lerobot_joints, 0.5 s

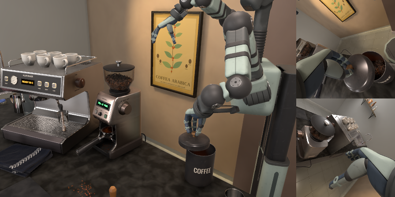R joints 161 -16 56 52 77 -52 -26, 466 52 476, 0 0 -100, 100 0 0, 81, tips 13 -10 103, 18 89 104, 3 90 105, -11 90 102. L joints 158 19 -76 118 -74 -47 -87, 282 403 212, 3 -4 -100, -49 87 -5, 13, tips 13 -27 104, 17 -52 105, 3 -52 106, -10 -46 102. Torso joints 799. Camera 270 1164 613, 22 -91 -35, -97 -24 1
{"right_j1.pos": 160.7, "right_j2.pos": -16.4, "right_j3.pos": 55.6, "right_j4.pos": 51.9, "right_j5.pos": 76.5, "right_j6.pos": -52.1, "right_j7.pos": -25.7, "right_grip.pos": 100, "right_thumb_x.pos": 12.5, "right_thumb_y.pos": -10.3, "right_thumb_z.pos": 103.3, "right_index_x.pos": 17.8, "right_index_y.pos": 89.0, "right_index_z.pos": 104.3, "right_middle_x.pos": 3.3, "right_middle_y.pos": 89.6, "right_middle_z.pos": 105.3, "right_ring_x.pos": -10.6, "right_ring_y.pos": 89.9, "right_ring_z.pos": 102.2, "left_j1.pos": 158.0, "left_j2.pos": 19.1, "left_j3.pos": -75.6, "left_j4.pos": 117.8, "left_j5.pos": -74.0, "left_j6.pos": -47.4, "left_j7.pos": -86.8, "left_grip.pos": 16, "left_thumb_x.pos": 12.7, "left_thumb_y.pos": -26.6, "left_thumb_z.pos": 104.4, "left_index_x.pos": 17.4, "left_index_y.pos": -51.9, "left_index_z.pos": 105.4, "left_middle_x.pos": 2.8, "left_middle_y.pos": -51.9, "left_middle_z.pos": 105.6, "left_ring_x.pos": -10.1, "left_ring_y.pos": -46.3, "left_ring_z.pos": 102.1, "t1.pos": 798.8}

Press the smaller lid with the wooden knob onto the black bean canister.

{"right_j1.pos": 160.7, "right_j2.pos": -16.3, "right_j3.pos": 55.7, "right_j4.pos": 52.0, "right_j5.pos": 76.5, "right_j6.pos": -52.0, "right_j7.pos": -25.6, "right_grip.pos": 100, "right_thumb_x.pos": 12.5, "right_thumb_y.pos": -10.3, "right_thumb_z.pos": 103.3, "right_index_x.pos": 17.8, "right_index_y.pos": 89.0, "right_index_z.pos": 104.3, "right_middle_x.pos": 3.3, "right_middle_y.pos": 89.6, "right_middle_z.pos": 105.3, "right_ring_x.pos": -10.6, "right_ring_y.pos": 89.9, "right_ring_z.pos": 102.2, "left_j1.pos": 155.0, "left_j2.pos": 16.5, "left_j3.pos": -80.4, "left_j4.pos": 128.0, "left_j5.pos": -72.2, "left_j6.pos": -45.7, "left_j7.pos": -98.4, "left_grip.pos": 0, "left_thumb_x.pos": 13.7, "left_thumb_y.pos": -36.9, "left_thumb_z.pos": 101.3, "left_index_x.pos": 17.0, "left_index_y.pos": -44.7, "left_index_z.pos": 103.3, "left_middle_x.pos": 3.1, "left_middle_y.pos": -48.1, "left_middle_z.pos": 104.3, "left_ring_x.pos": -10.2, "left_ring_y.pos": -46.7, "left_ring_z.pos": 102.1, "t1.pos": 798.8}
